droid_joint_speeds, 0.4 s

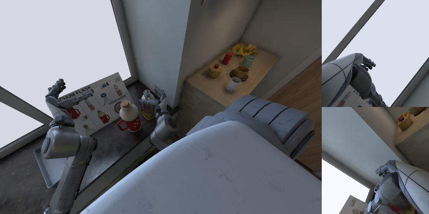R joints -27 -4 -22 130 -63 -42 139, 465 -245 298, 96 22 -16, 21 -97 -10, 104, tips 9 -10 133, 25 112 135, 7 113 135, -11 113 131. L joints 15 22 -42 124 -35 -46 128, 588 30 421, 58 -80 -13, -80 -54 -25, 104, tips 9 10 133, 25 -112 135, 6 -113 135, -11 -113 131. Torso joints 657. Base. Head -39 56. Camera 108 -44 769, 44 -35 -83, -62 -78 0

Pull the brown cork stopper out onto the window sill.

[0.09, 0.00, -0.12, -0.08, 0.01, 0.00, -0.03, 0.00, 0.000, 0.000, 0.000, 0.000, 0.000, 0.000, 0.000, 0.000, 0.000, 0.000, 0.000, 0.000, 0.00, 0.00, 0.00, 0.00, 0.00, 0.00, 0.00, 0.00, 0.000, 0.000, 0.000, 0.000, 0.000, 0.000, 0.000, 0.000, 0.000, 0.000, 0.000, 0.000, 0.001, -0.002, -0.010, -0.150, 0.00, 0.00]
